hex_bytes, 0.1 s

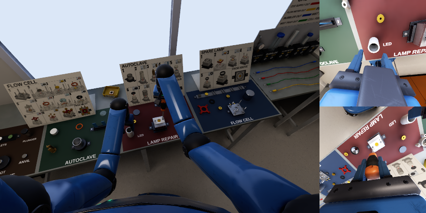R 20 670 481, 0 100 0, -99 0 15, 32. L -188 798 405, -1 100 0, 99 1 -10, 56. Base. Camera 910, 0 82 57, 100 0 0

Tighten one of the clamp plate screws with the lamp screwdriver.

8007F7807801800AE0FF5800800800800800800689800800800
